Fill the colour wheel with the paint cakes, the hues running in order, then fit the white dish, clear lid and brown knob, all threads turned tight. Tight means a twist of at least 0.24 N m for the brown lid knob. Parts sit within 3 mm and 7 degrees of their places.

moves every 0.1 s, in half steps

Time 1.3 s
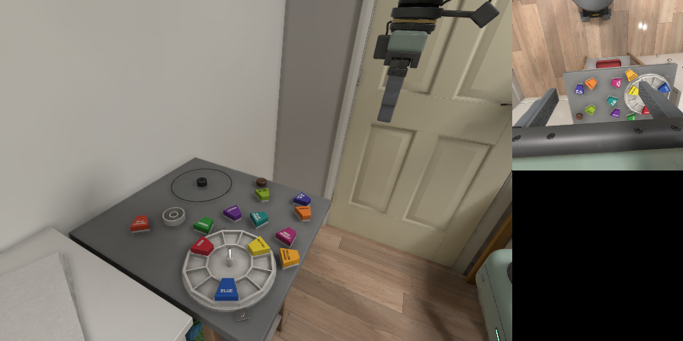C531 R564533366500600500452500412110e643466323

hold
B505500500
B517500500
B530500500
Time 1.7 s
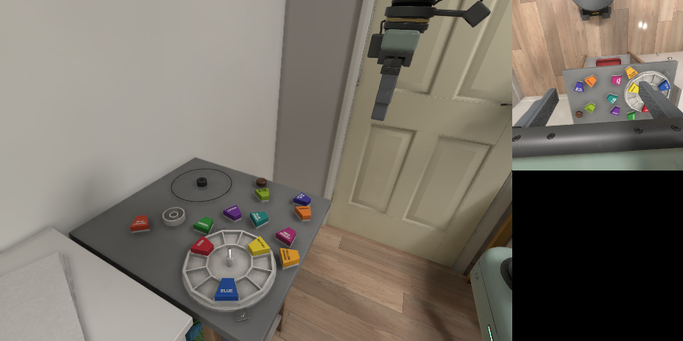C531 R560533368500600500452500412110e641466324

B534500500
B527500500
hold
hold
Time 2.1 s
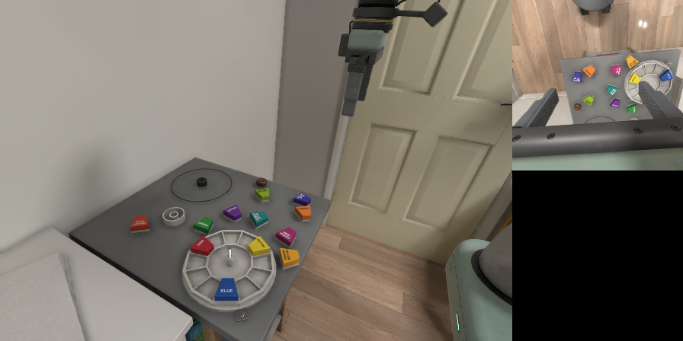C531 R551533373500600500452500412110e631466330

hold
hold
hold
hold
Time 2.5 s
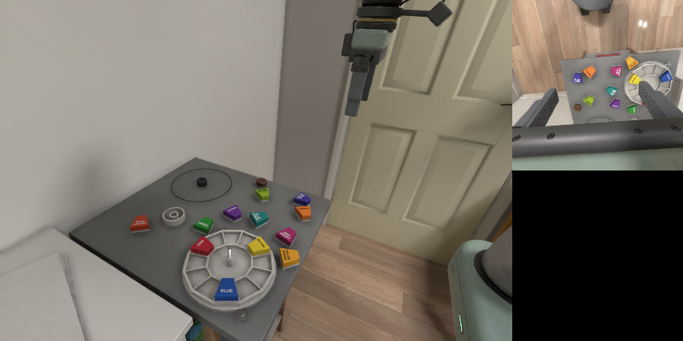C531 R552533372500600500452500412110e631466329

hold
R498502501500502500460
R498518508500512500460
R496538516500526500463
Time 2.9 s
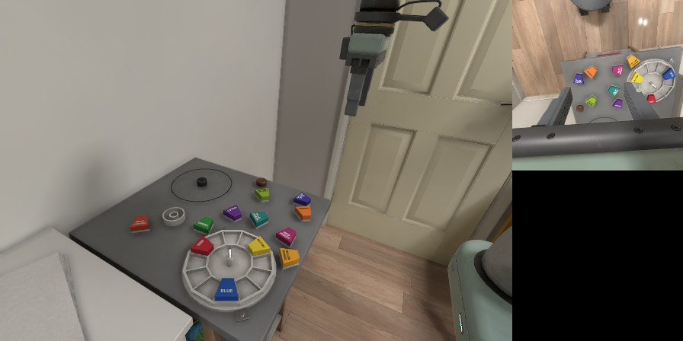C531 R552536374500600500447500415070e631466330

R489570529500546500500
R485596541500564500500
R482608548500574500500
R483606547500574500500
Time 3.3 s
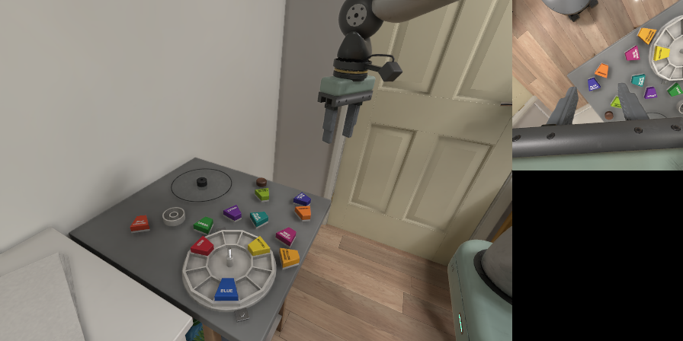C531 R548557383501600500413500451054e621468335

R485606546501574502500
R483608547501574502500
R483608547500574500500
R483606547500574500500
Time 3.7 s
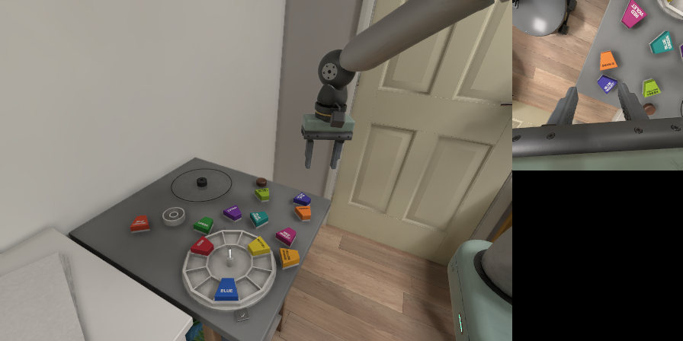C531 R545581393501600499400501506054e606472345

R483606547503574501500
R483606547503572501500
R485594541501564502500
R487578533501554502500
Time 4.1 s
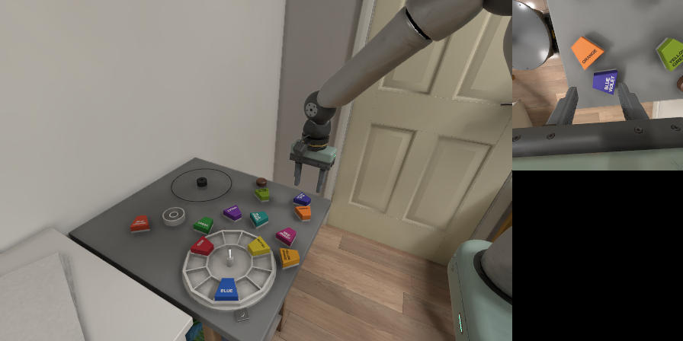C531 R542603403500600500417500555054e590482354

R492554521500538500500
R495532515500522500500
R498514508501510502500
hold
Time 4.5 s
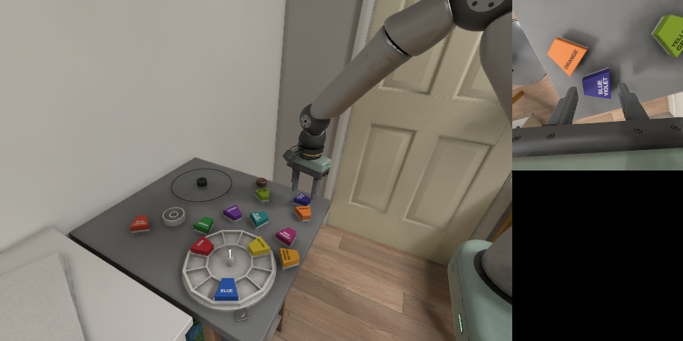C531 R541609405500600500426500567054e584487358

hold
hold
hold
R501514497
R501528497
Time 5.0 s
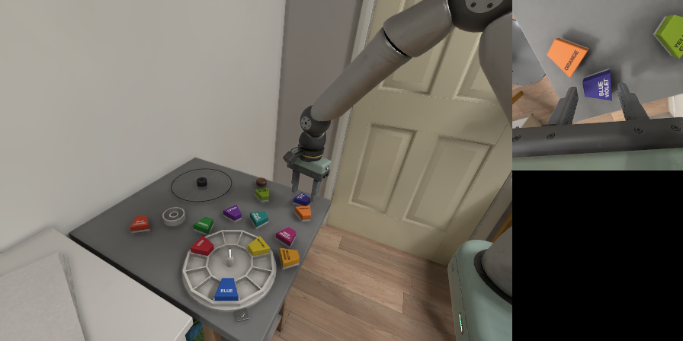C531 R541611405500600500426500567054e583487358

R500528500
R500520500
hold
R500502500
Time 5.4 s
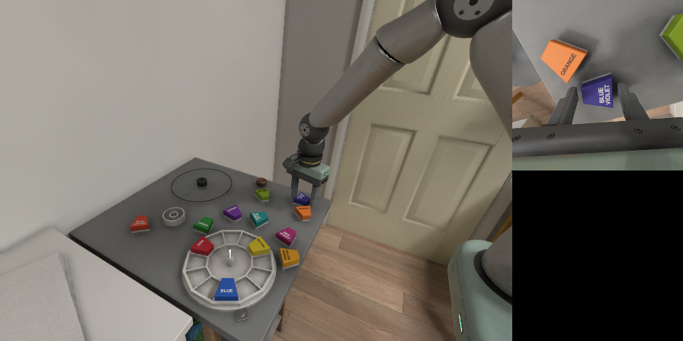C531 R541615405500600500426500567054e581489360

hold
hold
R500500500500500500483
hold
hold
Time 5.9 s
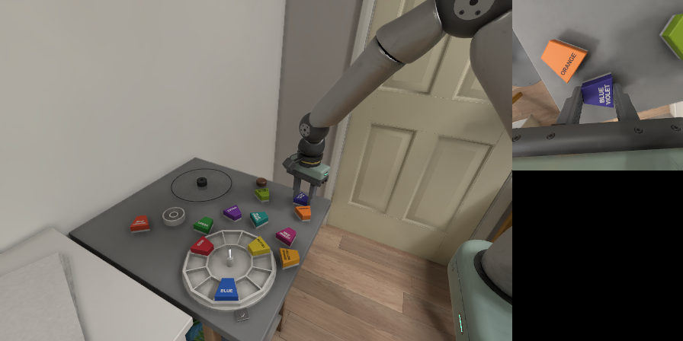C531 R541615405500600500426500567039e581489360

hold
R500490500
R500468500500500500497
R495448491500494500500
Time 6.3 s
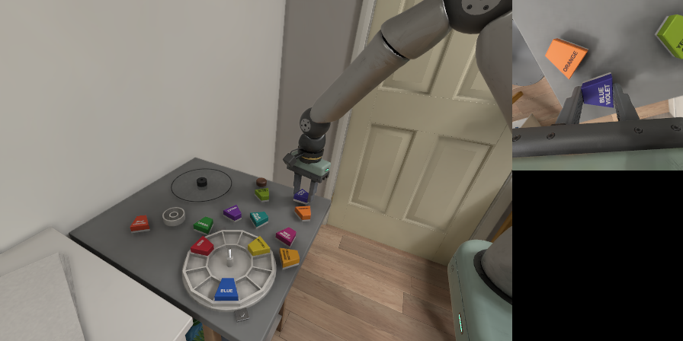C531 R541610405500600500425500567039e583488358

R484434477500484500500
R464430454500468500500
R444434428499450498500
R432442412501440497500
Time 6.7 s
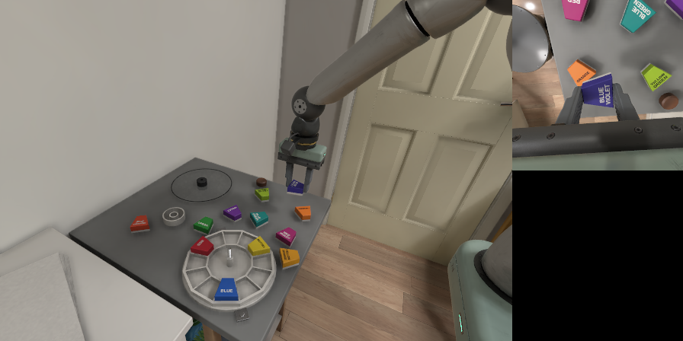C531 R531595393500600500409500542039e588482351

R429450407500436500500
R428460408500436500500
R429472410500438500500
R429486407500438500500
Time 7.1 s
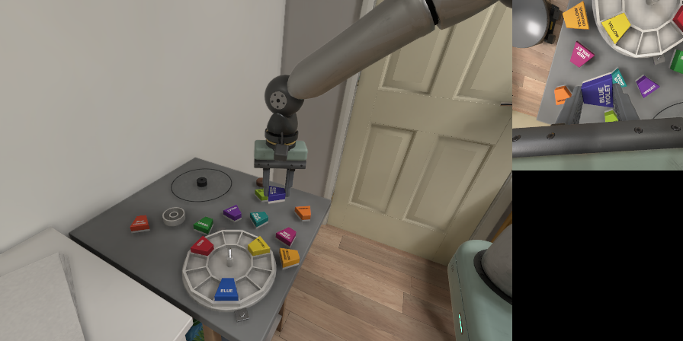C531 R515587372500600501400500494039e587480344

R430496409500436500500
R428506408498436501500
R428516408498436501500
R430528409500438500500
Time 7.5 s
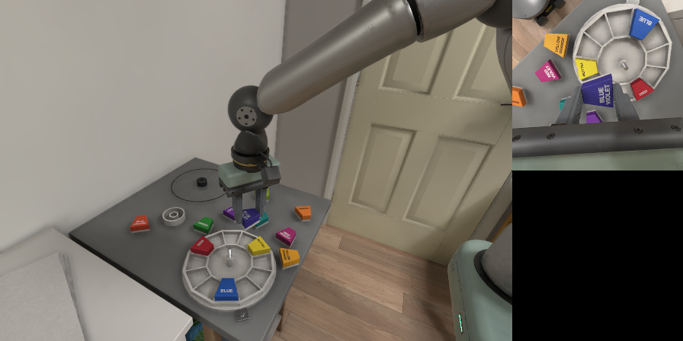C531 R501589354500600500412500452039e578485340

R429536407500438500500
R433540414500442500500
R442546425500448500500
R457548442498460501500
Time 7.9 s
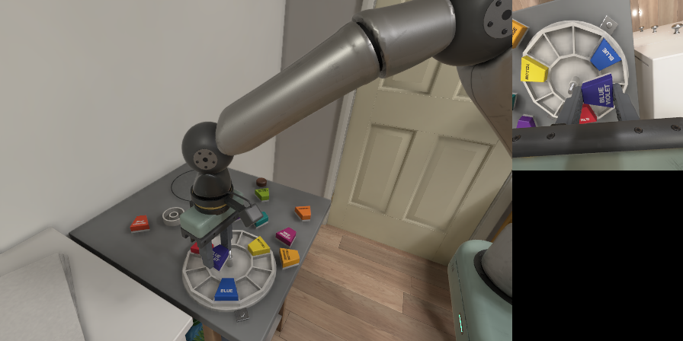C531 R485599334501600500445501417039e566496336

R472550463498474501500
R485538483501486502500
hold
R499502498
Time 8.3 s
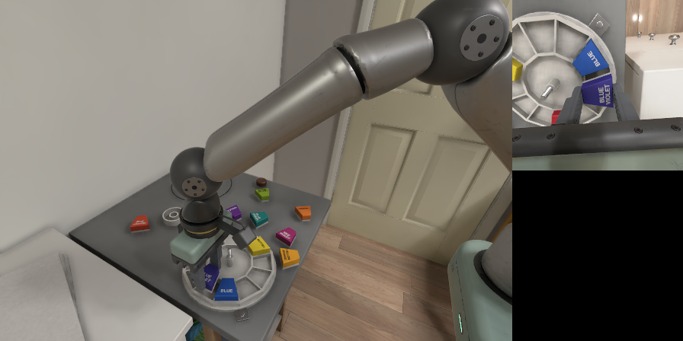C531 R482606330500600501453501412039e560502335

hold
hold
R502512499
R502524499498502501500
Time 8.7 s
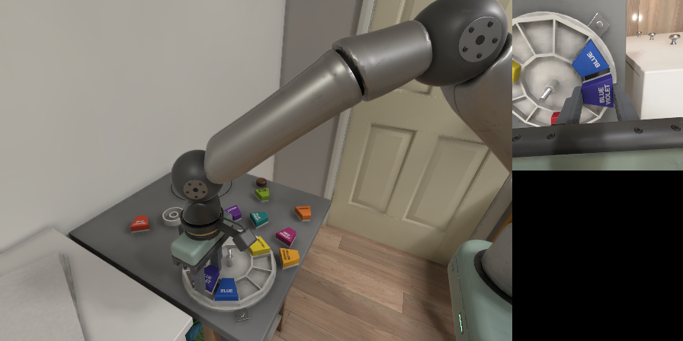C531 R482608330500600500452500412039e560502335

R500528500
R501524502
R500518500
R500512500
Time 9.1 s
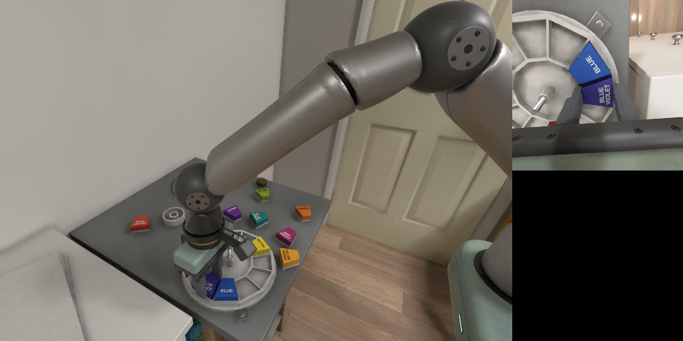C531 R482613330500600500452500412039e558504335

hold
hold
R500502500500500500515
hold
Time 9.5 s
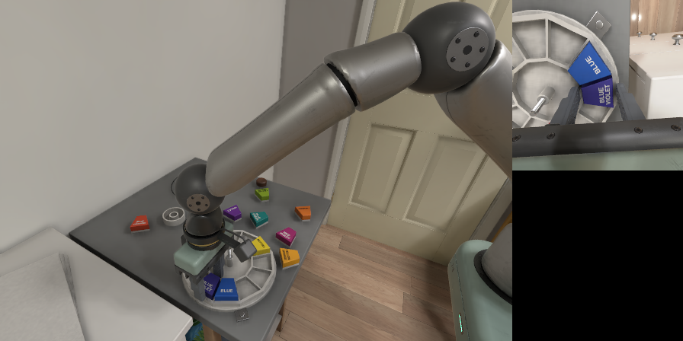C531 R483613330499600500452500412048e558504335

hold
hold
R500496500
R500480500
R497464502
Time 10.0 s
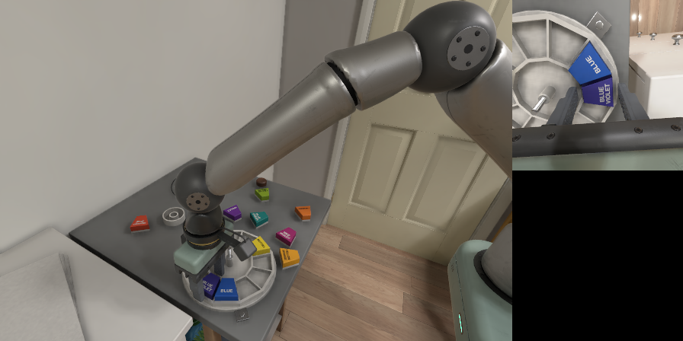C531 R483611330500600500452500412054e559504335

R484462512499494503500
R469472525498486508500
R443480550497476518500
R419482568497470527500
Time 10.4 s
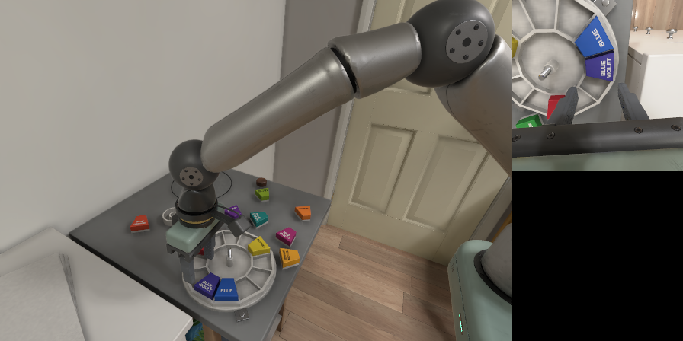C531 R477605334495600499459497409054e560503340

R410488576498466529500
R410492576499464531500
R408496577502464531500
R408500577505466532500
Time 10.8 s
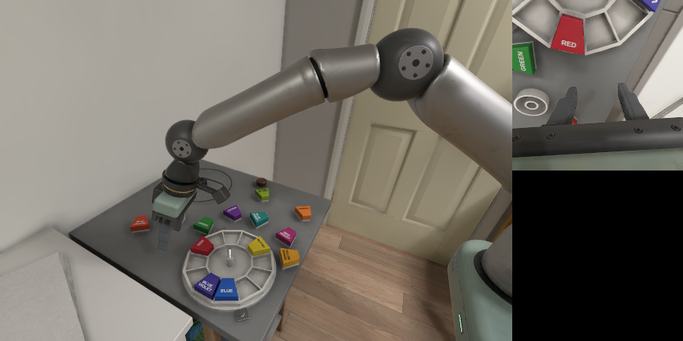C531 R455602353472596493489490401054e556513353

R408508577505466532500
R410512576507468531500
R419514568508472530500
R432516554508476525500
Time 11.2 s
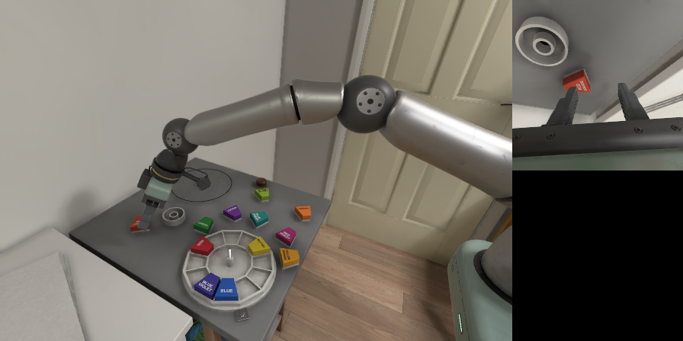C531 R436604370453588488515495401054e551531363

R452518540507484519500
R470520524503492512500
R487510510501496506500
hold
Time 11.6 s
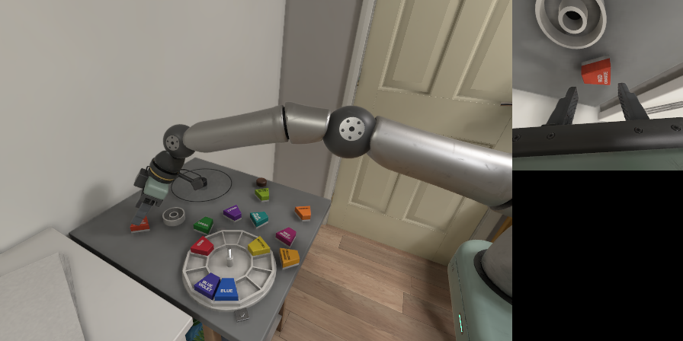C531 R429608376446583487524500403054e548543365

hold
hold
R498514501
R497528499
